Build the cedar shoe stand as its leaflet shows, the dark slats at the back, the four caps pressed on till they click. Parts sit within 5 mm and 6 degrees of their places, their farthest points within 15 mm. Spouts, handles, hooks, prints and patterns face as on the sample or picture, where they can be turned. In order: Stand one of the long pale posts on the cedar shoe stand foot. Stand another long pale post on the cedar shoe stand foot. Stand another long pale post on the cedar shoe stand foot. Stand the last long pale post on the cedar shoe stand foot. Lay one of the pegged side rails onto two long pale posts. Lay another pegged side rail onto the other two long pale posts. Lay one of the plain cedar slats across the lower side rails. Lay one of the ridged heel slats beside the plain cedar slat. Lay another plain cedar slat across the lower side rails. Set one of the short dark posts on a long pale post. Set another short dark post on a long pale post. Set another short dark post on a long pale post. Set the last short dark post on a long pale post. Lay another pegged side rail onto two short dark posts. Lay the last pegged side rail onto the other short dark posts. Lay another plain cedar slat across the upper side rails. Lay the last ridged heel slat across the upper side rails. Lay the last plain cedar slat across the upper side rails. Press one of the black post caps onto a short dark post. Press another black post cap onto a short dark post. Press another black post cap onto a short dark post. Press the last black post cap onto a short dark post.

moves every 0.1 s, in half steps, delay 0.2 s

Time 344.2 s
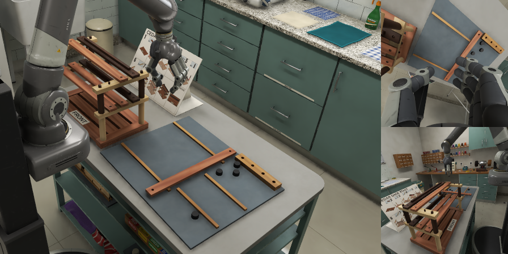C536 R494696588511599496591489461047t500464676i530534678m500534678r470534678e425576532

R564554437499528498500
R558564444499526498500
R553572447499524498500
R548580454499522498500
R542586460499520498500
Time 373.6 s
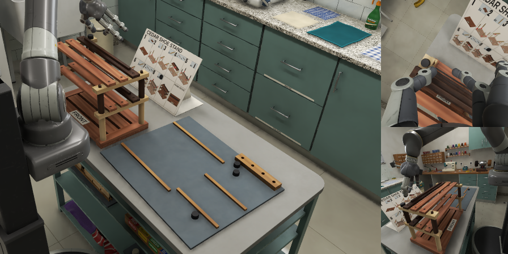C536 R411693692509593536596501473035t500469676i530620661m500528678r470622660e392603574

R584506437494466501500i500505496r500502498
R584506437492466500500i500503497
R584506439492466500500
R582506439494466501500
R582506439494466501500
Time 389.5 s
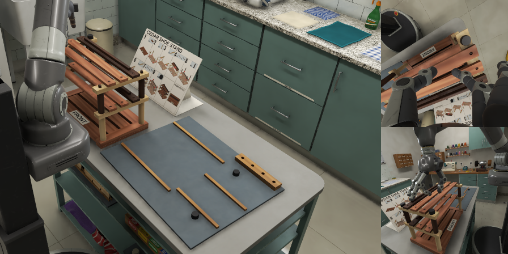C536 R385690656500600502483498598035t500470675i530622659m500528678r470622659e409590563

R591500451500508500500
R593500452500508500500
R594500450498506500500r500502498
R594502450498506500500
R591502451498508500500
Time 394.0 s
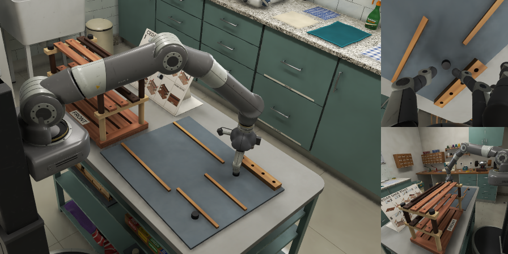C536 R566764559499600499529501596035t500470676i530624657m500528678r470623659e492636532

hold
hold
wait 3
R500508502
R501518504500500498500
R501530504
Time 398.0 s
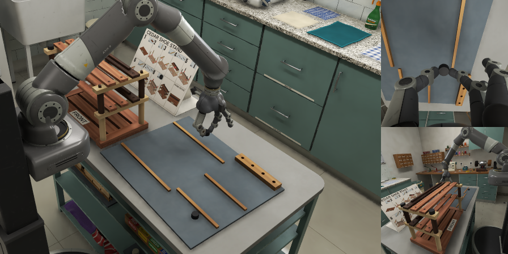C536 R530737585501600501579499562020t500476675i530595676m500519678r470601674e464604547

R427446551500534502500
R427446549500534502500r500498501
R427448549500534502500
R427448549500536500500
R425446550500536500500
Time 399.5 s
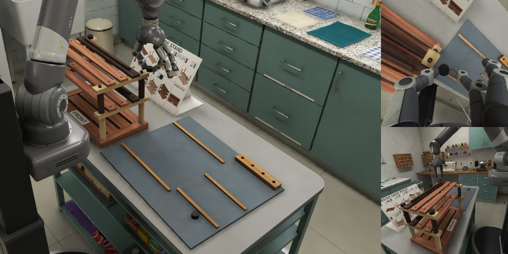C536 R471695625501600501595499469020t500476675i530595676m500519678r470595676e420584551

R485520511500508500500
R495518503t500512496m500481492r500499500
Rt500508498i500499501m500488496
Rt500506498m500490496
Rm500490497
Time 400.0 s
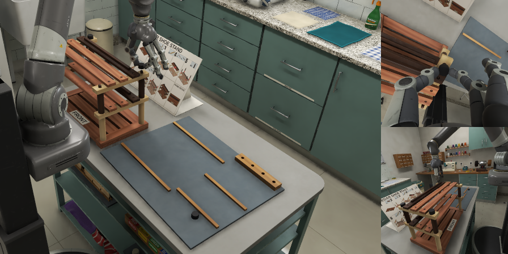C536 R463696630501600500591499458021t500475675i530595676m500519678r470594677e415585554

hold
R502504499
R502508499
R502512499
R502512499
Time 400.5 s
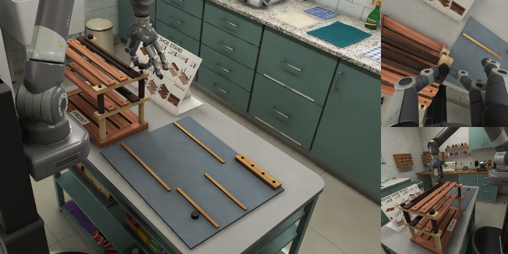C536 R464697629501600500591499458022t500475676i530594677m500520678r470594677e416585554

R502510499
R500508498
R500510498
R500510500
hold
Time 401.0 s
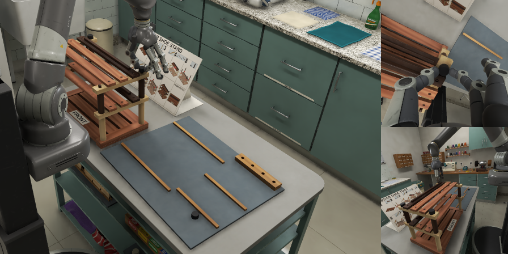C536 R464700629501600500591499458022t500475676i530594677m500520678r470594677e416586555

Rt500508497i500501499m500487495
Rt500507498m500489496
hold
Rt500508497i500502499m500487495r500502499
R500506500t500513495i500503499m500480491r500503498
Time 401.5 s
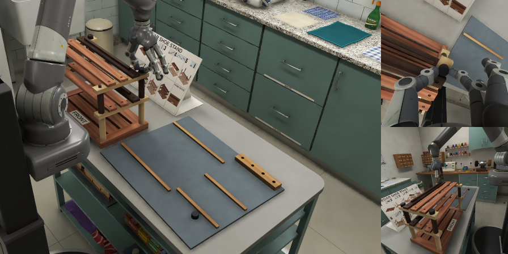C536 R464701629501600500591499458021t500475676i530594676m500520678r470594677e416586555

R500512498t500516495i500501500m500477490r500502499
R500514498m500477490
R500514500t500517494i500498501m500475489r500499501
R500520500t500521492m500470486
R500524500t500524490m500465483
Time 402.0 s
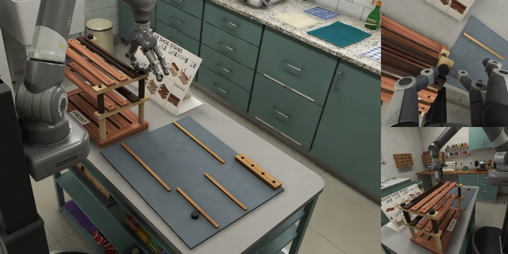C536 R464702629501600501591500458020t500475675i530596676m500519677r470596675e416586556

R500528498t500527488m500461479
R500532498t500530486m500457475
Rt500532485m500453472
Ri500499500r500499500
Rt500532485
hold
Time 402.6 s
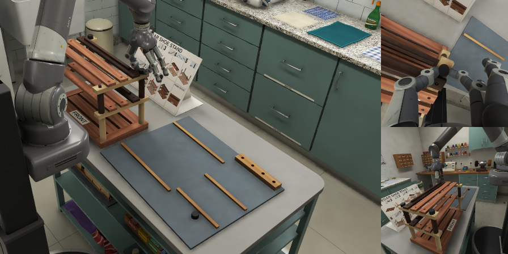C536 R464703629501600501591500458019t500476675i530594676m500519676r470594676e417586556

R500528500t500525490m500463482
R500514500498500501500t500509497m500486495
R500500498500500500500t500499500m500500501
R500498498t500498500m500501500
R500498498t500497500m500502500
R500486500t500497500m500503500
R502472499m500502500
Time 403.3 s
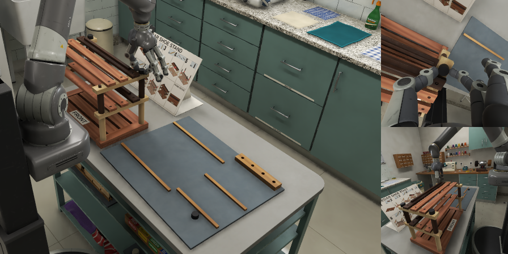C536 R464702629501600502591500458024t500474675i530594676m500521677r470594676e416586555

R508460481502492500500i500507497m500504500r500507497
R517460463504482499500i500518490m500504500r500519490
R526476442504474499500t500499501i500520489m500504501r500520489
R532494432504468499500t500498501i500519488m500503501r500517488
R535508428504466499500i500513490r500512490
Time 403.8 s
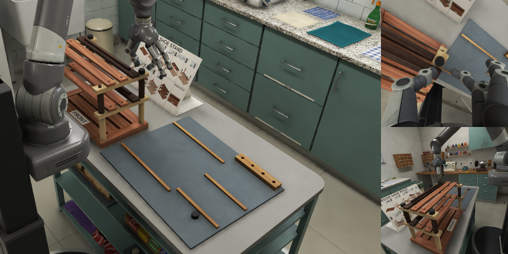C536 R466694624501600504594500467031t500471675i530606670m500526677r470607670e416582549

R535512428504466499500i500508493r500509493
R533514428506466499500r500506495
R533514428506466501500r500503498
R536514426504464501500i500502499
R535514428504464501500r500503497
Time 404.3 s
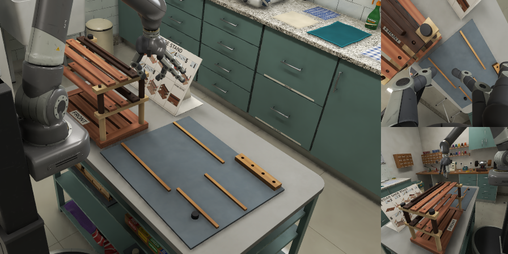C536 R476697603500600510600500499035t500470676i530623658m500528678r470623658e420576535

R535514428506466501500r500502498
R535514428506466501500r500502498
R535514428506466501500r500503497
R535516428504466501500
R536516426503466503500i500502498
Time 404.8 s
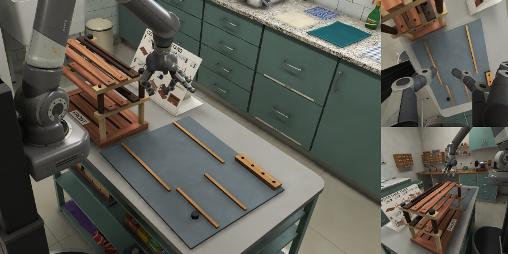C536 R486701581494599515593500536035t500470676i530623658m500528678r470622659e426574525

R535514428505466503500
R537514429505466503500
R535514428503464503500
R535516428503464503500
R537520430503466505500
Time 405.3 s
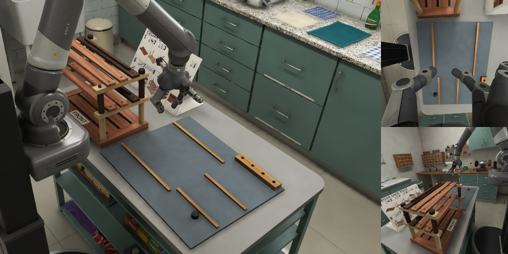C536 R496705561486598516576500565035t500470676i530623659m500528678r470622659e434575522

R537522430503466505500e546518505
R537522429503466505500
R535526428501464504500
R535530428501464504500
R535534430501466504500
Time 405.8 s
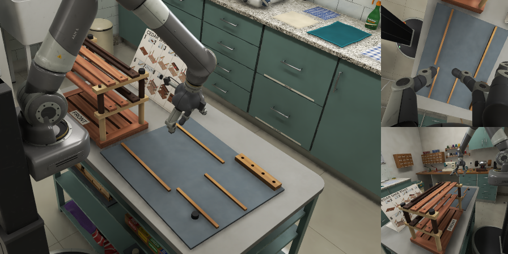C536 R505711541477596514550500586035t500470676i530623659m500528678r470622659e447580521

R535536430501466504500
R535542430501466504500
R535548430501466504500
R535558430501466504500
R534568432501466506500
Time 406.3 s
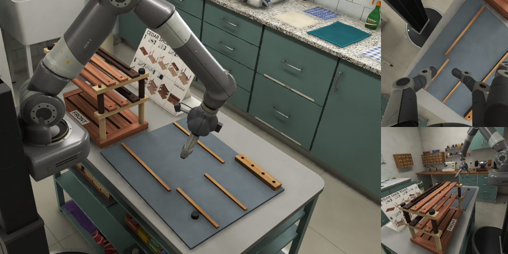C536 R514721523469595507522500597035t500470676i530623659m500528678r470622659e460588519

R531576439499470504500
R527584447500474502500
R521590456500478502500
R516594465500482502500e551568502
R511592478498488500500
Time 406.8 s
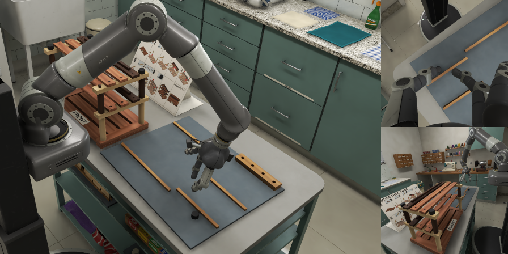C536 R523744505463593498491499600035t500470676i530623659m500528678r470622659e482607514

R507584487499494498500
R503560495
R500538498
R500518500500498498500
hold
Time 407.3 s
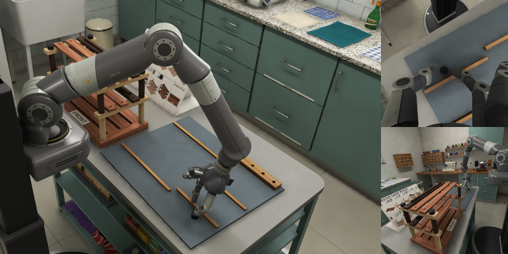C536 R525763501463593495485500599035t500470676i530623659m500528678r470622659e490620514

hold
R500508502
R501516502
R501524502498500500500
R501530502
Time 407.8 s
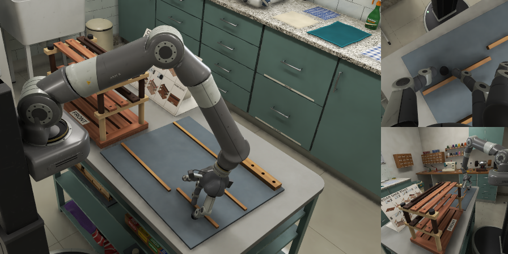C536 R524766501463593495485500599035t500470676i530623659m500528678r470622659e491622514

R500528502
R500518500
R500510500
hold
hold
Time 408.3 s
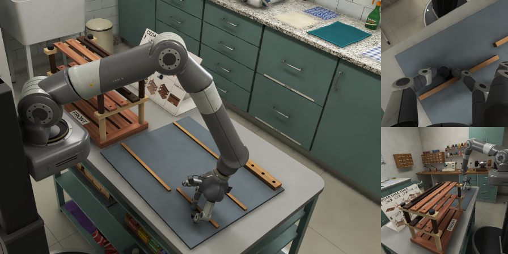C536 R525772502463593494485500599035t500470676i530623659m500528678r470622659e493627515

Rt500505500i500502498m500495500r500503497
R500500500
Rt500505500m500495500
Rt500505500m500495500r500503497
Rt500505500m500495500
Rt500506500m500495500
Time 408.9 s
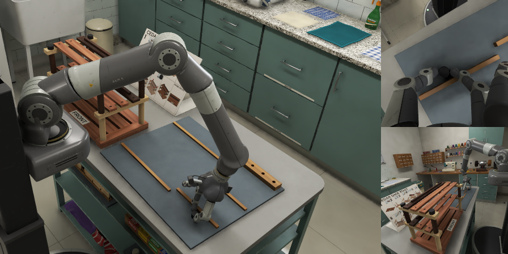C536 R525772502463593494485501599027t500473676i530622659m500523678r470621660e493627515

Rt500504498i500502498m500495498r500503497
Rt500509496i500499501m500487494r500500499
Rt500514494i500496504m500478490r500497503
Rt500515494i500492506m500478490r500494505
R500492500i500491506m500478491r500494504
R500478500t500515495i500492506r500493505
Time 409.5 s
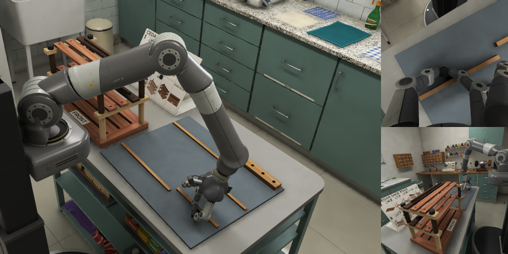C536 R525772502463593494485500599020t500476675i530617664m500519677r470617664e493627515

R500458500i500492505r500495504
R498436501i500492505r500493504
R495416505i500494504r500496502
R490404508500498500500i500493504r500499500
R485400513500496502500
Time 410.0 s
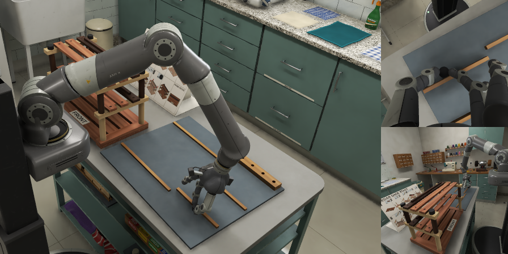C536 R524758502464593494484500599020t500476675i530605672m500519677r470603673e488617515

R481402518500496502500i500498501e450434513
R476404525500494502500i500498501e445438516
R470406530500492502500
R463412535500490502500
R458416540500488502500
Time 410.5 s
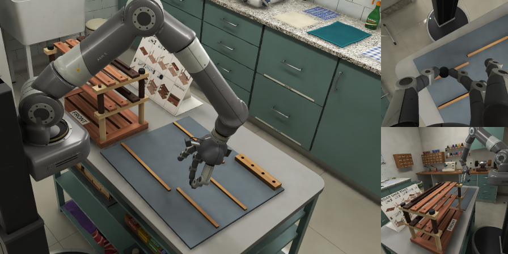C536 R519734507465593492480500598020t500476675i530600675m500519677r470601674e476601517

R452424548500488502500
R446430555500486502500
R442436556499484504500
R437444559499484504500
R436452565500484502500
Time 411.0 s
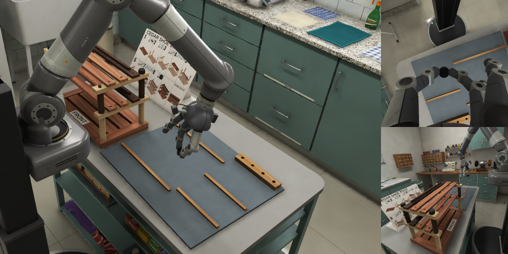C536 R506712520466593488468500595020t500476675i530599675m500519677r470601674e457585518

R433460569500482502500
R429466568500482502500
R429472568500482502500
R428476570500482502500
R428482572500482502500
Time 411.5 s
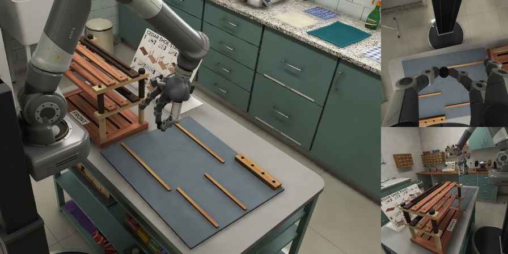C536 R488700538468593482453501588020t500476675i530599675m500519677r470601674e439576519

R426486571500482502500
R426488571501482502500
R426488571501480502500
R428488572502480500500
R428488572500482500500
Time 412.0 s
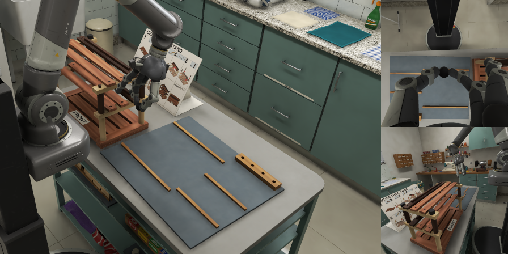C536 R466695559472593476436501577020t500476675i530599675m500519677r470601674e427573521

R426488571500482502500
R426488571501482502500
R426488571502482500500
R426488571502480500500
R426490571500480502500
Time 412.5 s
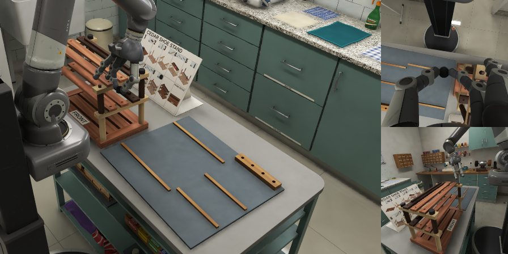C536 R445692580477593471423501564020t500476675i530599675m500519677r470601674e423574526

R431500566500482502500
R439512560502484500500
R455522543502490500500
R477526521502496500500
R494522507
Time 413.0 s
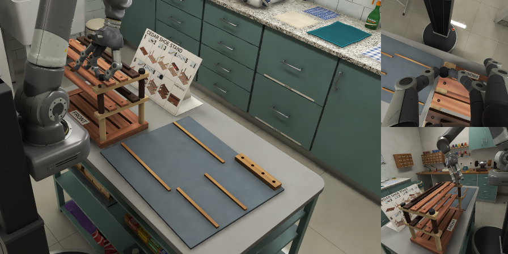C536 R429692596482593467414501551020t500476675i530599675m500519677r470601674e423576535

R500510500
R500502498
hold
hold
hold
